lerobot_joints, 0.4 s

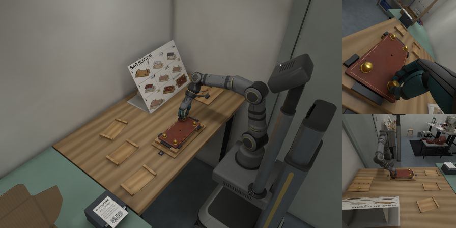R joints 17 5 16 101 37 72 -93, 428 98 59, 0 0 -100, 16 99 0, 9, tips 12 29 105, 21 51 105, 5 50 105. Torso joints 342. Base. Camera -179 1008 1006, 46 -60 -65, -79 -62 1
{"j1.pos": 16.5, "j2.pos": 5.0, "j3.pos": 15.9, "j4.pos": 101.5, "j5.pos": 37.5, "j6.pos": 71.9, "j7.pos": -93.3, "grip.pos": 11, "thumb_x.pos": 12.3, "thumb_y.pos": 28.8, "thumb_z.pos": 104.6, "index_x.pos": 20.7, "index_y.pos": 50.6, "index_z.pos": 105.0, "middle_x.pos": 5.3, "middle_y.pos": 50.2, "middle_z.pos": 105.4, "t1.pos": 341.9, "forward.pos": 0.0, "left.pos": 0.0, "turn_left.pos": 0.0}

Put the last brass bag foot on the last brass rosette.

{"j1.pos": 14.1, "j2.pos": -12.8, "j3.pos": 18.5, "j4.pos": 119.1, "j5.pos": 28.4, "j6.pos": 42.4, "j7.pos": -40.9, "grip.pos": 0, "thumb_x.pos": 13.7, "thumb_y.pos": 42.8, "thumb_z.pos": 99.9, "index_x.pos": 19.0, "index_y.pos": 43.4, "index_z.pos": 102.6, "middle_x.pos": 5.1, "middle_y.pos": 44.4, "middle_z.pos": 103.1, "t1.pos": 341.7, "forward.pos": 0.0, "left.pos": 0.0, "turn_left.pos": 0.0}
